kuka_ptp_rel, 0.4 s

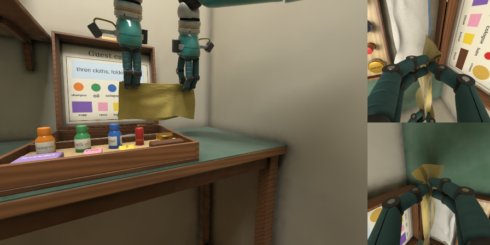R joints 132 39 -73 69 -99 85 32, 678 -5 174, 43 6 -90, -79 -45 -41, 0, tips 0 -7 143, 12 8 145, -12 10 145. L joints 125 58 -65 96 -101 102 89, 605 146 174, 39 14 -91, 82 41 41, 0, tips 0 6 143, 12 -8 145, -12 -7 145. Torso joints 333. Base. Head 0 7. Camera 181 0 115, 99 0 -12, 0 -100 0

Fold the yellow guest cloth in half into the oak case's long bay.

R: PTP_REL {A1 0.91, A2 -4.78, A3 -0.39, A4 0.51, A5 -2.78, A6 -1.95, A7 5.72}
L: PTP_REL {A1 -2.45, A2 8.65, A3 0.94, A4 8.55, A5 -1.66, A6 -0.64, A7 -0.68}
